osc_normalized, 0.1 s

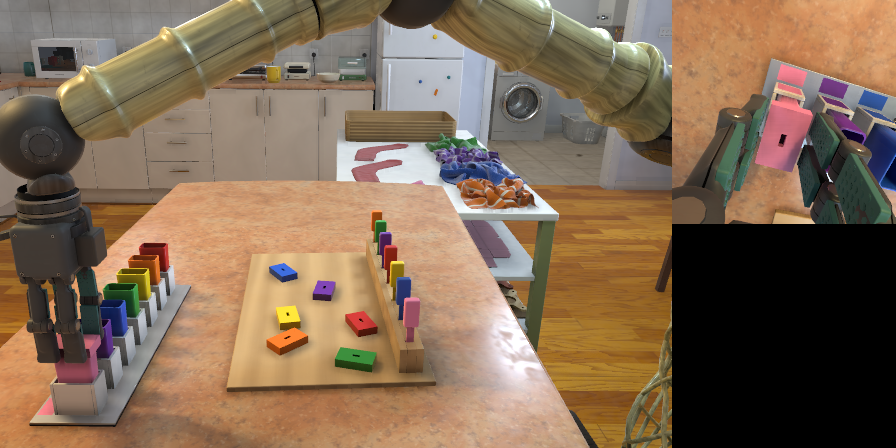R 954 -519 102, 0 0 -100, -66 -75 -1, 38. Base. Camera 1112 126 454, -62 -71 -34, -76 66 1

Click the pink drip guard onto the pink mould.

[0.000, 0.000, 0.012, 0.000, 0.000, 0.000, 0.33, 0.000, 0.000, 0.000]
